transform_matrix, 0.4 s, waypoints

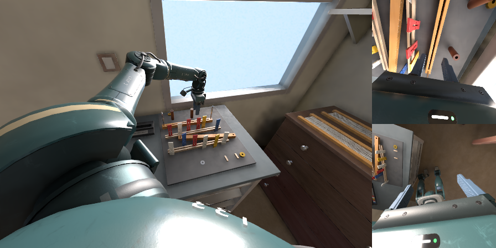R 390 -146 472, 0 0 -100, 0 -100 0, 110. L 543 462 112, 0 1 -100, 51 86 0, 40. Base. Head 47 42. Camera 86 61 548, 51 54 -67, 73 -68 0
right matrix: 1.000 -0.001 -0.001 0.390 -0.001 -1.000 0.001 -0.146 -0.001 -0.001 -1.000 0.472; gripper: 0.110
left matrix: -0.858 0.513 -0.002 0.543 0.513 0.858 0.007 0.462 0.006 0.005 -1.000 0.112; gripper: 0.040
base: 0.000 0.000 0.000
head: 0.821 0.734

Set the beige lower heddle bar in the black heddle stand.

right matrix: 1.000 0.000 0.000 0.390 0.000 -1.000 0.000 -0.145 0.000 0.000 -1.000 0.473
left matrix: -0.859 0.513 -0.004 0.500 0.513 0.859 0.005 0.485 0.006 0.002 -1.000 0.051
